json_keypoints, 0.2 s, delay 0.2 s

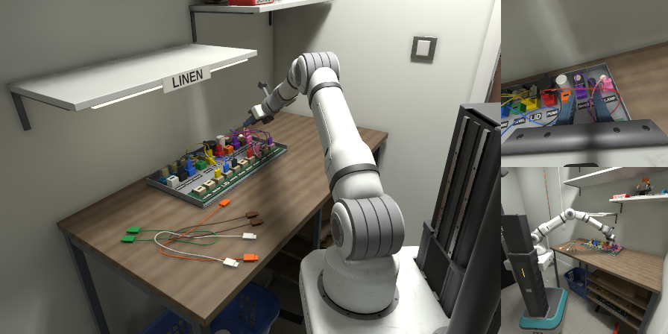R 280 -789 135, 57 -50 -65, -71 -70 -8, 31. Base. Camera 268 553 651, 1 -88 -47, -100 1 -4
{"arm": {"points": [211.1, -728.3, 212.4, 297.7, -771.0, 136.7, 261.9, -806.7, 132.9]}, "base": [0.0, 0.0, 0.000]}

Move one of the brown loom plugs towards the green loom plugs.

{"arm": {"points": [191.4, -672.2, 227.8, 273.0, -732.4, 158.8, 229.0, -746.8, 138.0]}}
